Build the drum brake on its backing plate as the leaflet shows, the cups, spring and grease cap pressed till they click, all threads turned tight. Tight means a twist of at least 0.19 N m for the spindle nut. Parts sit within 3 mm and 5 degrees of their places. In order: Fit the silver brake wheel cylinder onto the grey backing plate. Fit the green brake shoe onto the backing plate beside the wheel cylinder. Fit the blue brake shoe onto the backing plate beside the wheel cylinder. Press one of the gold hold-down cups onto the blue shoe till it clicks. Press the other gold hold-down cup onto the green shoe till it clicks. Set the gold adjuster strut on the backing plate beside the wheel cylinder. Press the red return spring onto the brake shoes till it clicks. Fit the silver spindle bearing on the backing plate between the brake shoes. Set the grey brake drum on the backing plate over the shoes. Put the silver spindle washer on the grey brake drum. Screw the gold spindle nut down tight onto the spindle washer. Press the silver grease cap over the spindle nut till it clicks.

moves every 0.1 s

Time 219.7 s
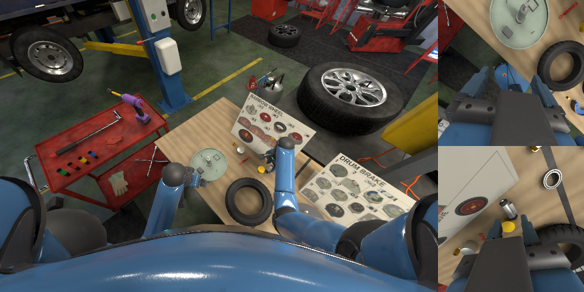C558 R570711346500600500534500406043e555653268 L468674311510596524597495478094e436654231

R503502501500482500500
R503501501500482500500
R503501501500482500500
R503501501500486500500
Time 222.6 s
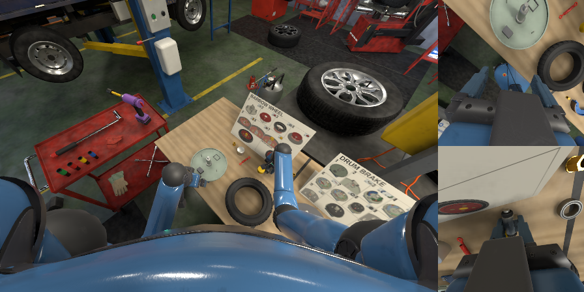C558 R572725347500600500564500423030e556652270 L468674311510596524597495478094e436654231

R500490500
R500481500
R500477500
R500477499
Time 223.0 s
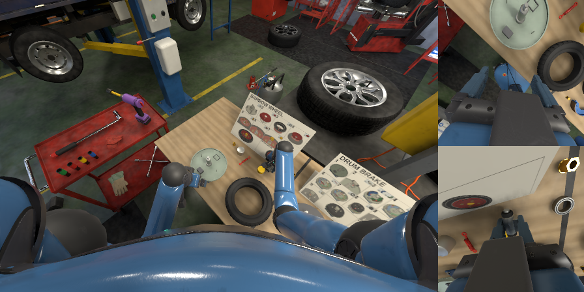C558 R572719347500600500564500423030e556653269 L468674311510596524597495478094e436654231

R500480494
R501486488
R502492481
R503497477
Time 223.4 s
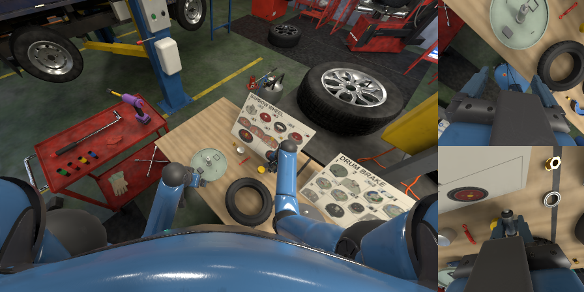C558 R573712342500600500564500423030e555654264 L468674311510596524597495478094e436654230

R503499477
R502501481
R501510490
R500519497
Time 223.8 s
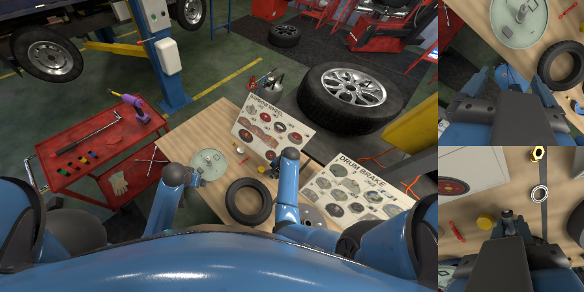C558 R574714335500600500564500423030e554655257 L468674311510596524597495478094e436654231

R500521500
R500519500
R500513500
R500507500
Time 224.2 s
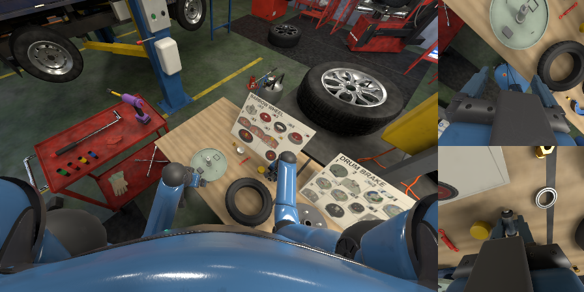C558 R574723334500600500564500423030e554655257 L468674311510596524597495478094e436654230

R499504500
R499504500
R500503500
hold
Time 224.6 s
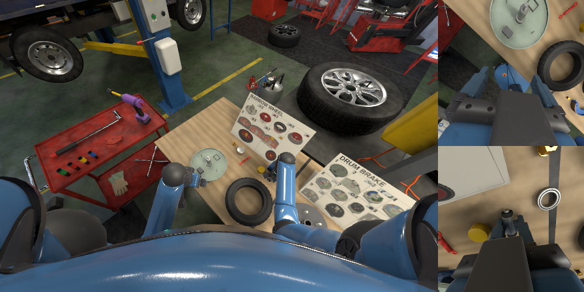C558 R574725334500600500564500423030e554655258 L468674311510596524597495478094e436654231

R500499500
hold
hold
R500499499500500500517
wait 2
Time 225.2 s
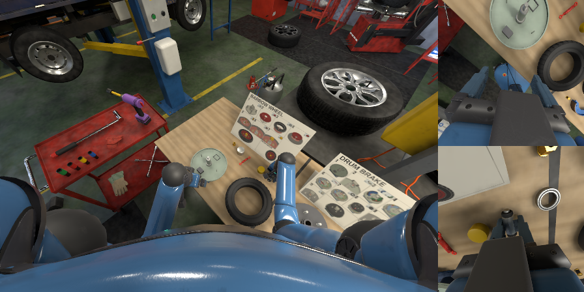C558 R574725334500600500564500423035e554655257 L468674311510596524597495478094e436654231

hold
R500500500
hold
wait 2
R500496500
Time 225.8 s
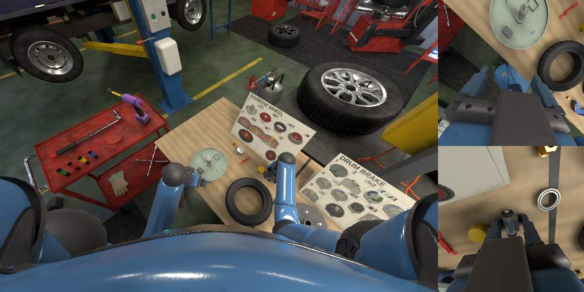C558 R574725334500600500564500423047e554655257 L468674311510596524597495478094e436654231

R500488500
R500481500
R499478500
R499479499
